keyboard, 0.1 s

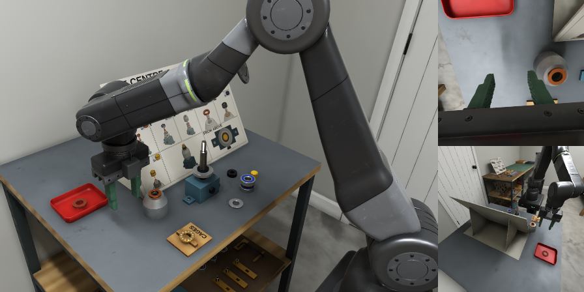R -180 518 629, 0 100 1, 66 0 75, 49. Base. Camera 598, 3 51 86, 100 -5 0

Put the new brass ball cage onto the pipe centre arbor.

> d22 f3 s7
